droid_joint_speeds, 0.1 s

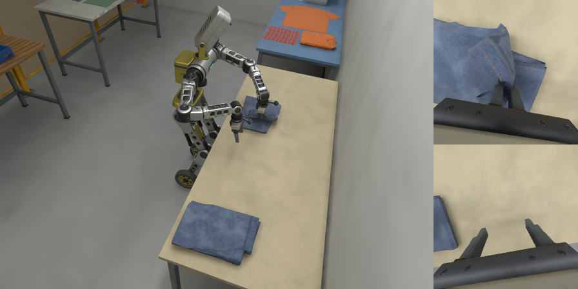R joints 87 79 -86 113 -97 82 35, 418 -367 957, 19 -1 -98, -2 -100 0, 80. L joints 84 -11 -95 50 -101 91 60, 507 -50 886, 6 20 -98, -2 -98 -20, 11. Torso joints 406. Base. Camera 630 -1663 2205, -18 67 -72, 95 30 4

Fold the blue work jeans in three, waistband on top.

[0.00, 0.00, 0.00, 0.00, 0.00, 0.00, 0.00, 0.27, -0.16, -0.28, -0.08, -0.45, -0.06, -0.15, -0.12, 0.94, 0.000, 0.000, 0.000, 0.00]
